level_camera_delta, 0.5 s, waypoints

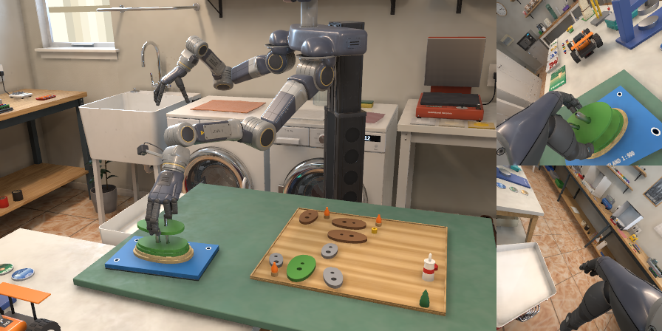R -313 379 1899, 0 100 0, -98 0 -21, 96, tips 15 -12 123, 21 106 124, 4 106 125, -13 107 122, -28 104 102. L -242 549 1143, -2 100 1, 28 0 96, 68, tips 15 -5 124, 24 -88 125, 6 -88 125, -10 -43 56, -22 -41 51. Base. Camera 657, -1 33 94, 100 3 0

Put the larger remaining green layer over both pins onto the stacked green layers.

R500500500 L501522499504500514485t500487500i500507500m500506500r500500500l501501501 B500500500
